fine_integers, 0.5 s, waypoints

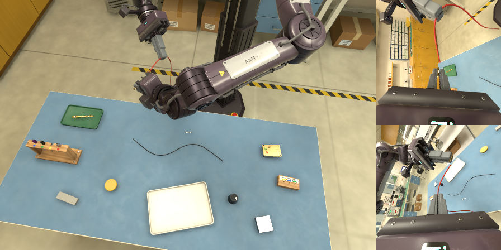R 441 177 327, 23 87 -43, 45 -49 -75, 1. L 562 233 311, 13 -86 -49, -19 47 -86, 6. Camera 719 678 895, -30 -38 -88, -81 59 2
44075,17654,32716,-20271,-3462,-5382,132,56202,23325,31149,-3596,26769,-15747,586

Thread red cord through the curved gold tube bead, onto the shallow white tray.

44066,17642,32721,-20272,-3462,-5380,0,56205,23334,31145,-3598,26767,-15748,534
